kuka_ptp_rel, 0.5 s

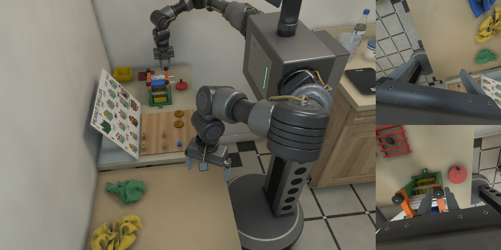R joints 102 66 -121 91 -70 5 25, 463 -545 144, 0 0 -100, -100 1 0, 31. L joints 137 49 -130 132 -69 19 -136, 401 340 313, 0 0 -100, 84 -54 0, 110. Torso joints 846. Base. Camera 508 874 1059, -7 -71 -70, -99 16 -6

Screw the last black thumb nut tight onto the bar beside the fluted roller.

R: PTP_REL {A1 3.14, A2 -0.55, A3 -5.00, A4 0.81, A5 2.52, A6 0.83, A7 -61.90}
R: GRIP(31.8)
